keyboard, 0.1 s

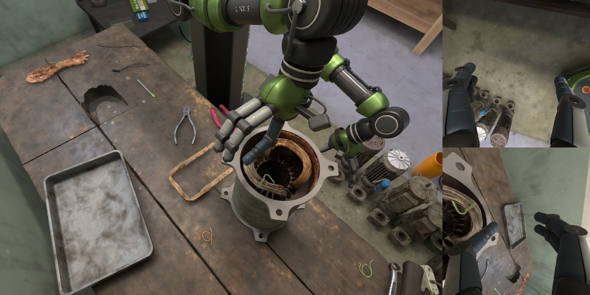R 34 362 199, -60 57 -56, -55 -80 -23, 60, tips 0 -39 145, 12 38 146, -12 38 146. L 363 738 343, -11 93 -36, -77 15 62, 126, tips 0 75 145, 12 -74 147, -12 -74 147. Camera 1403, 1 87 50, 100 -1 0

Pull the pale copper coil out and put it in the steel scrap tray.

R> d9 f3 e1 j2
